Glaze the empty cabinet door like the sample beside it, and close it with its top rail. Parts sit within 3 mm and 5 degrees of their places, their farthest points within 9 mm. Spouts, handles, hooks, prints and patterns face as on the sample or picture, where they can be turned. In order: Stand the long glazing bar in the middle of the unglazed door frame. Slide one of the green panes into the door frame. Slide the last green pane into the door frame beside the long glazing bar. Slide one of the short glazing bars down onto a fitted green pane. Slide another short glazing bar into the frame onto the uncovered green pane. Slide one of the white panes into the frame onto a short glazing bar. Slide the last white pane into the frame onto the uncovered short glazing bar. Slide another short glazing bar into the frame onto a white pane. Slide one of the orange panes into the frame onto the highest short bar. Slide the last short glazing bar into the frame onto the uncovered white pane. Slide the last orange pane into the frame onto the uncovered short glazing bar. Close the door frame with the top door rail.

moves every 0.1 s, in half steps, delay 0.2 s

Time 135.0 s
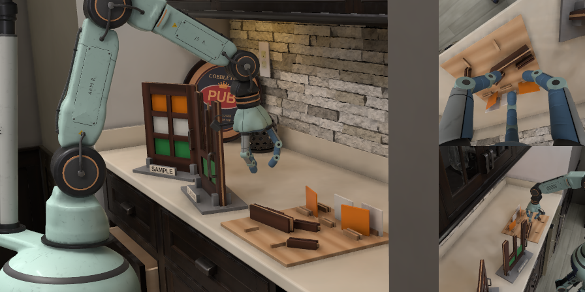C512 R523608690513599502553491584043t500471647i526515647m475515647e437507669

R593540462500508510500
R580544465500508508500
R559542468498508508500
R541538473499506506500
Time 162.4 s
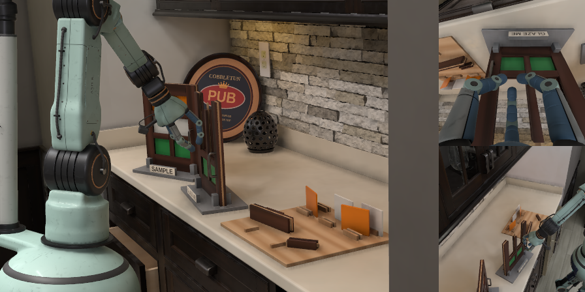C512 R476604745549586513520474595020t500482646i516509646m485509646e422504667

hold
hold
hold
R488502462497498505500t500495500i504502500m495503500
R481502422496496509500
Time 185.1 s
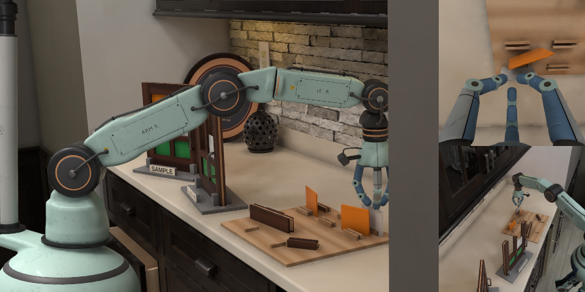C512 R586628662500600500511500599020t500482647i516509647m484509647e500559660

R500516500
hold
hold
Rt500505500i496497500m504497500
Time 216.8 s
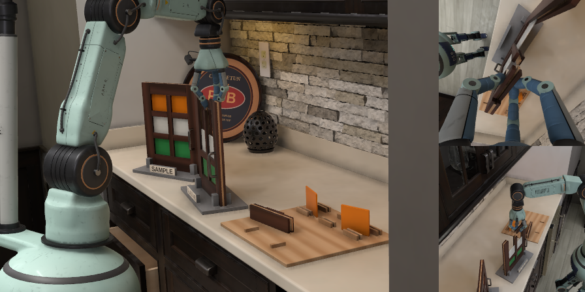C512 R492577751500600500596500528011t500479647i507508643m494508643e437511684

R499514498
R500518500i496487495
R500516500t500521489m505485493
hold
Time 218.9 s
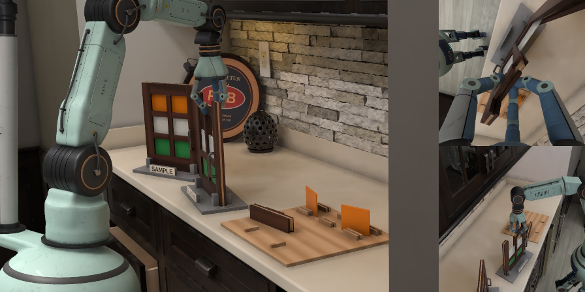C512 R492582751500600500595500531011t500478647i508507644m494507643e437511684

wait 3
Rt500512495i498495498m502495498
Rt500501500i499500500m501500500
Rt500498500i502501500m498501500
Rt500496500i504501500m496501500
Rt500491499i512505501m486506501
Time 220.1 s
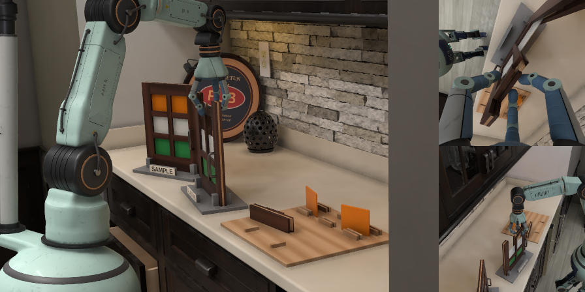C512 R492582751500600500595500531037t500468646i520513645m480513645e437511684

hold
R500490500
R500476500
R500470500499496498500t500510500i491495500m508495500
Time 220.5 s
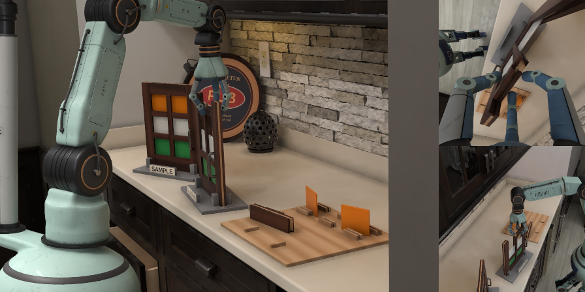C512 R492582751500600500595500531040t500472647i524514647m476514647e437511684

R500474498497488493500t500505498i493496497m507496497
R500484500498480489500t500503500i497498500m503498500
R498492500497474487500t500502500i498499500m502499500
R499498498495470485500t500508498i491495497m509495497
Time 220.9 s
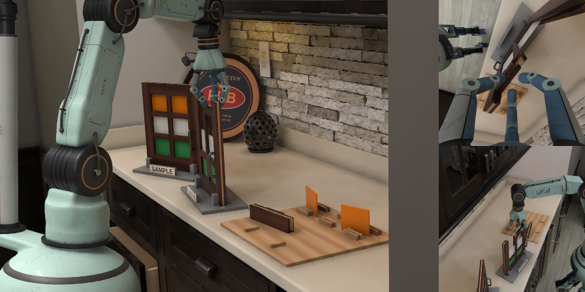C512 R492576751504600499593497536026t500478646i518511645m482511645e436510683

R499500498496468483500t500503500i497498500m502498500
R499498498498468483500t500505498i494496497m506496497
R497498497497470485500t500511495i487492493m513492493
R497500497495470485500t500501500i499499500m501499500
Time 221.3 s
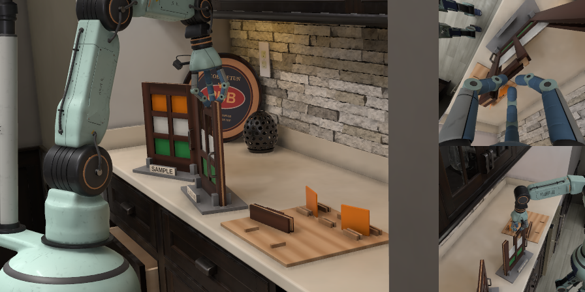C512 R492576751516599499582488557017t500483645i514508645m486508645e433509681

R499500498496470483500t500504499i494497498m506497498
R499498498498468483500t500493504i509505505m492505505
R499498496497468485500
R499498496495470485500
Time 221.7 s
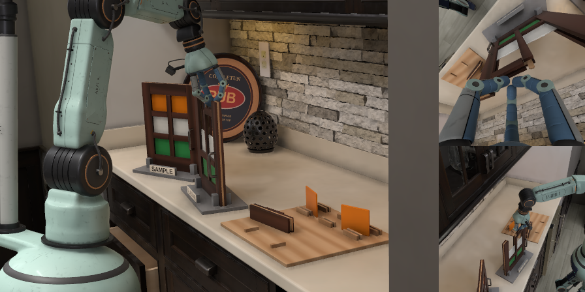C512 R492575750528596501564480574004t500488644i508504642m492504642e429507677

R499500498496470483500
R499500498498468483500i501501501
R499498496497468485500
R499498496497470485500
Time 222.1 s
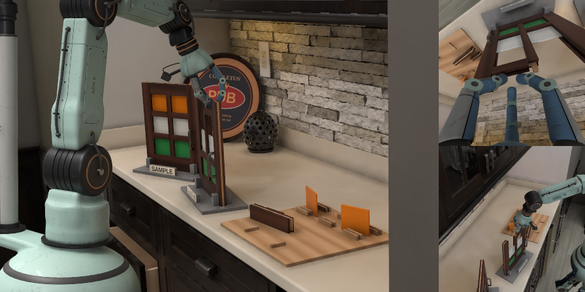C512 R492575749539592506542476587019t500482646i515508646m485508646e426505672

R499500498495470485500
R499500498497476487500
hold
hold
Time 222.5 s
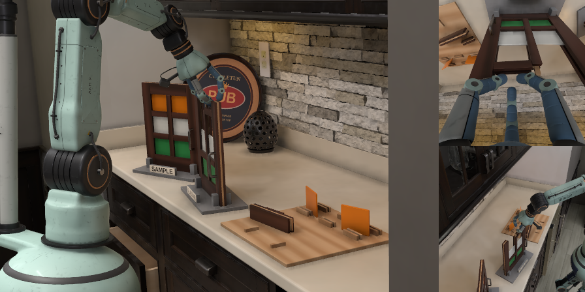C512 R492575749547587514519475595019t500482646i516509647m485509646e422504666

hold
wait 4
R500506502
R499512506
R499518506
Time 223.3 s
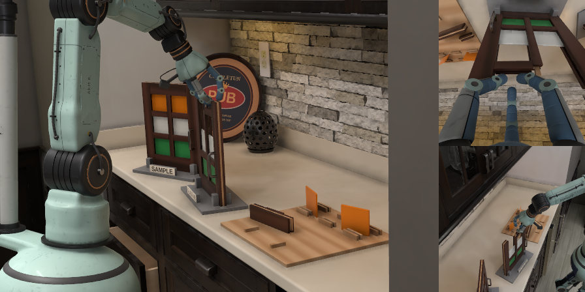C512 R492575749548587515516475595019t500482646i516509647m485509646e422504665

R500522502
R500526500
R500526500
R500518500t500499501i502500501
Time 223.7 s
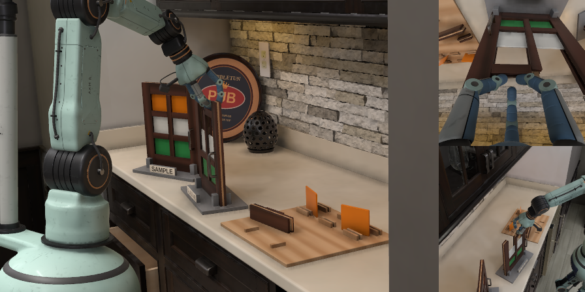C512 R492578750548587515516475595018t500483646i514509646m485509646e422504666

Ri503500501
R500504500
Rt500498501
Ri504500501
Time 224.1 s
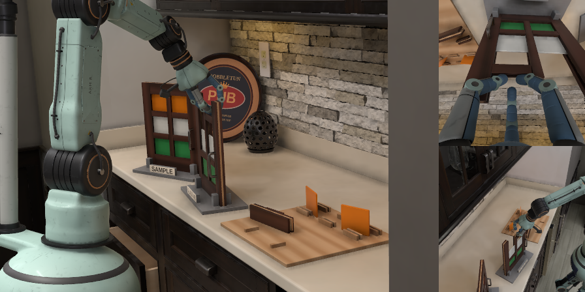C512 R492581750548587515516475595018t500483647i514509646m485509646e422504666

hold
R500508500500502500500
R502532500500504500500t500498500i504501501
R502558500500506500500i504501501
R502556500
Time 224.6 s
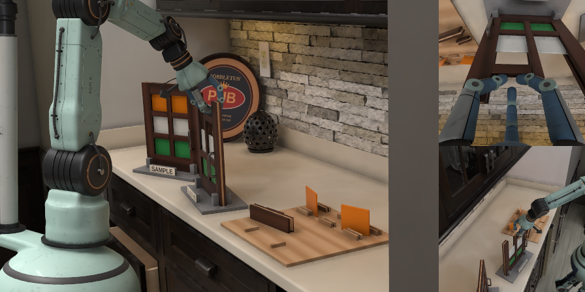C512 R492582750548586515517475595018t500483647i514509646m485509646e423504667

R500542500t500496501i504500501
R500530500500502500500
R500526500
R500516500t500496502i504501501
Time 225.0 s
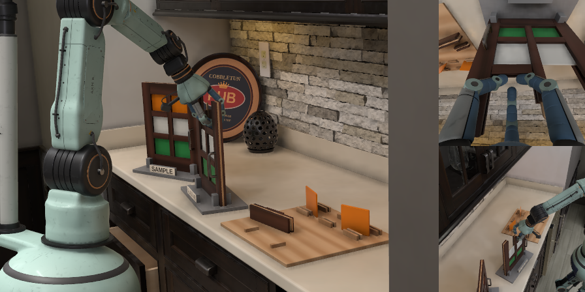C512 R492591750548586514519474595018t500483646i515509646m485509646e424505670

R500510500t500497501i503500501m501500500
R502502500t500501500i497497499m505497498
R501494502t500505498i493495497m509495496
Rt500506498i492494496m508495496
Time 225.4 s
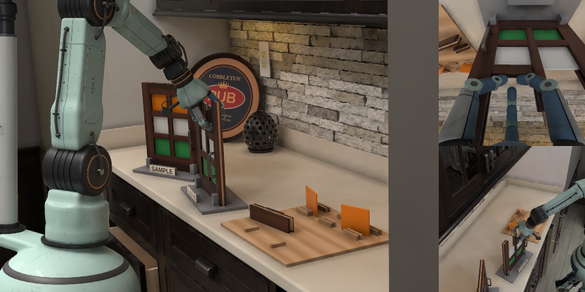C512 R492594750549586513519474595018t500483645i515509646m485509646e425505671

R500496500t500498502i503502502m495503502
hold
Rt500495502
R500496500
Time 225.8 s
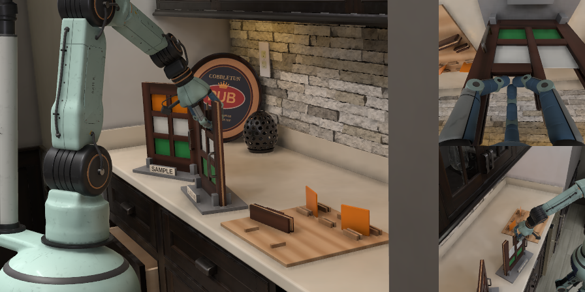C512 R492593750549586513520475595006t500487645i509505643m492505643e425505671

R496480499
R488466497
R465470490
R444482485
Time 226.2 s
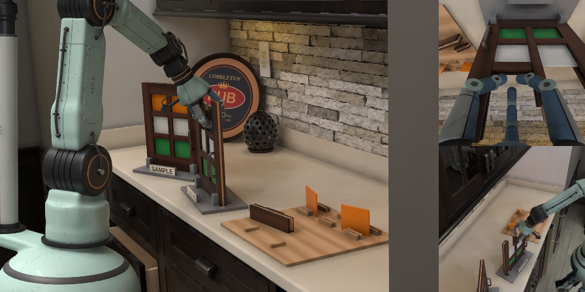C512 R492591750549586513520475595019t500482647i515509647m485509647e424505670

R430490482
R431492480
R456496488
R484500496
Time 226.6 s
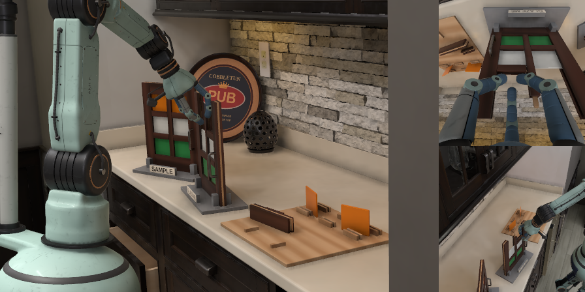C512 R481586747549586513520474595020t500482647i515509647m484509647e421504662

hold
hold
hold
hold
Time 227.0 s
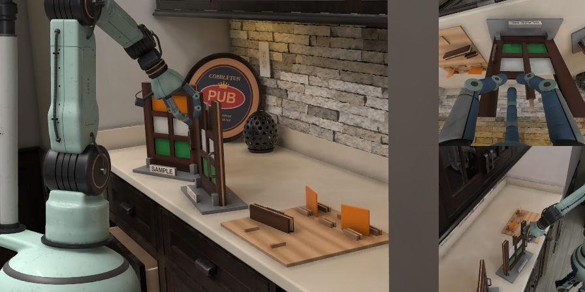C512 R475586745549586513520474595020t500482647i515509647m484509647e420503659

hold
R509506461499500506500t500495500i505503500m496502500
R518512424497500512500
R524522405497502514500i504502500
R530534408495502513500m498501500
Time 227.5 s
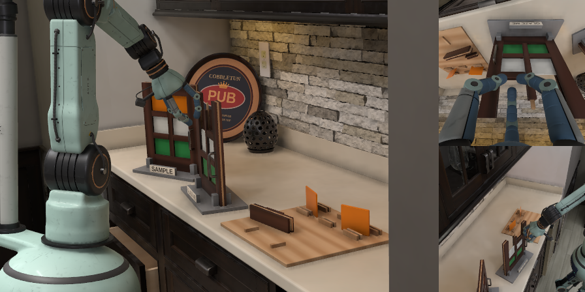C512 R476586743547587513520475595022t500481647i516509647m484510647e419503657

R543546422494502515500
R556552435496502516500
R571552449497502514500
R580550457495502513500
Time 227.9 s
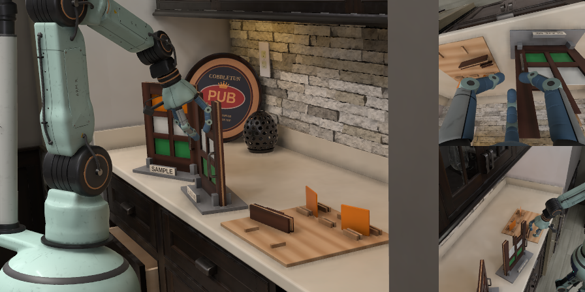C512 R483594723538592510523480595030t500477647i520511647m480511647e412503652

R588550467495502513500
R592546476495500513500
R595542481497500514500
R598540484497502514500
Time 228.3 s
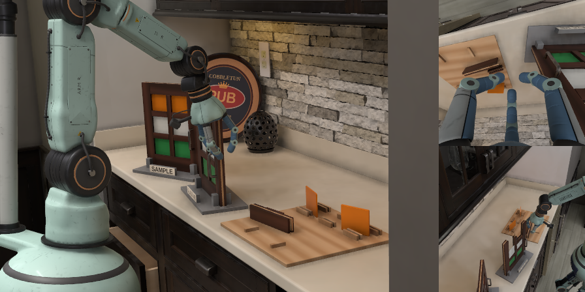C512 R499605713527596507526485595030t500477647i520511647m480511647e420504664

R597536490495502513500
R598534492495502513500
R600530493497500512500
R600528493497500512500
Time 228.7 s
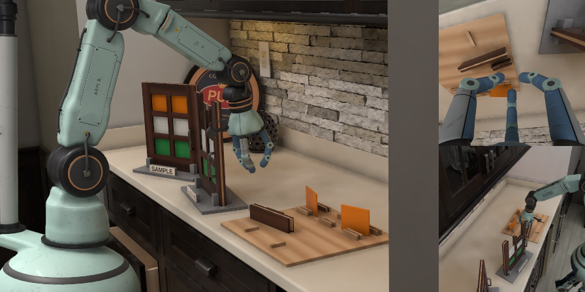C512 R520614709516599504528491596030t500477647i520511647m480511647e442509674

R596524494497502512500
R588522494497502512500
R576516493496500507500
R559512493497500505500
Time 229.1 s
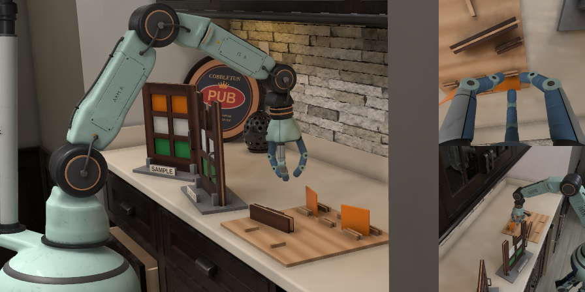C512 R541620708505600502530497595030t500477647i520511647m480511647e464521680

R532506495
R511502498
hold
hold
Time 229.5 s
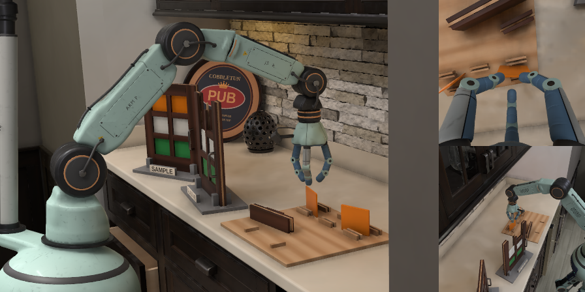C512 R554623706500600500530500595030t500477647i520511647m480511647e476531681

hold
hold
hold
R497514505
R494528509
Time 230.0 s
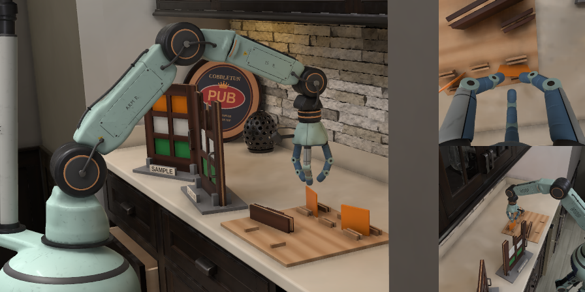C512 R554622706500600500530500595030t500477647i520511647m480511647e476531681

R496532507
R497530503
R500530502500502500500
R500528500
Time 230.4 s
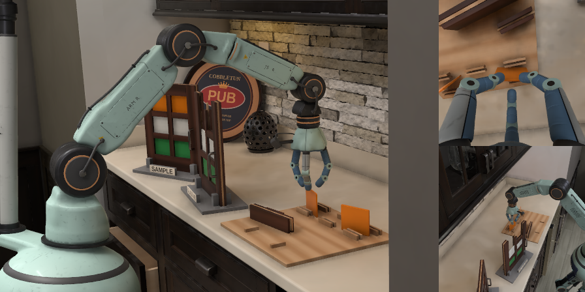C512 R553627707500600500530500595030t500477647i520511647m480511647e476532682

R500518500
hold
hold
Rt500505500i495497500m504498500
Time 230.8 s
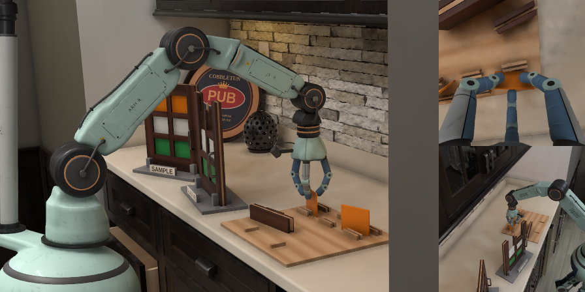C512 R553633708500600500531500595030t500477647i520511647m480511647e478534683

hold
Rt500505500m504498500
Rt500505500i495497500m504497500
Rt500505500i495497500m504497500
Rt500505500i495497500m504497500
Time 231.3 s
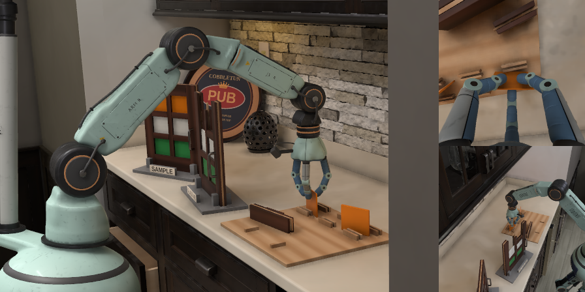C512 R553633708500600500531500595021t500482647i516509647m483510647e478534683

Rt500505500i495497500m505498500
Rt500505500i495497500m505498500
Rt500505500i495497500m505498500
Rt500503500i494497499m501500499
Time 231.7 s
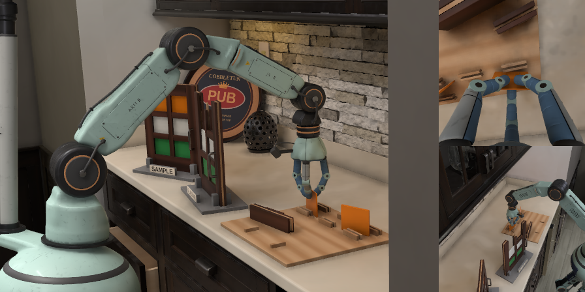C512 R553633708500600500531500595009t500488647i510506647m488507647e478534683

Rt500502498i495498497m505497497
R500502500t500503498m506496496
Ri496498497
hold
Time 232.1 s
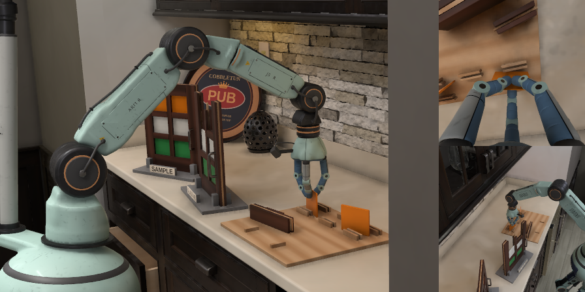C512 R553633708500600500531500595003t500491647i507503647m489507647e478534683

hold
R500486500
R500470500
R500464500
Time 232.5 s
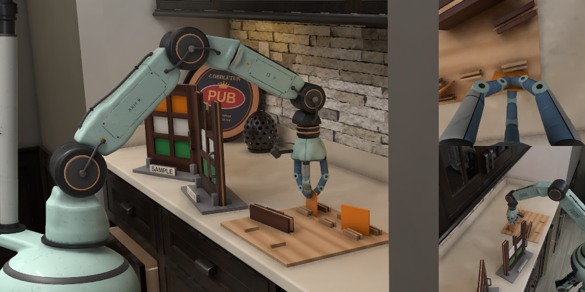C512 R553633708500600500531500595003t500491646i507503647m490506647e478534683

R500468500
R500480500
R502492500
hold
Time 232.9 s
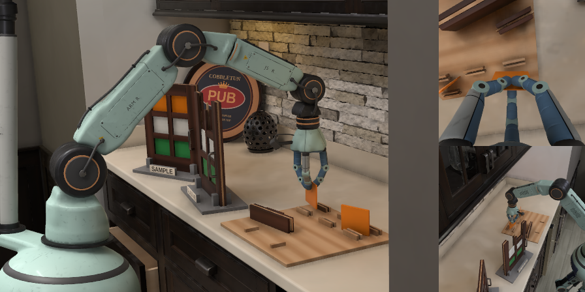C512 R553626708500600500531500595003t500491646i507503647m490506647e476532682

hold
hold
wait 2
R464476506
R429452514500498500500
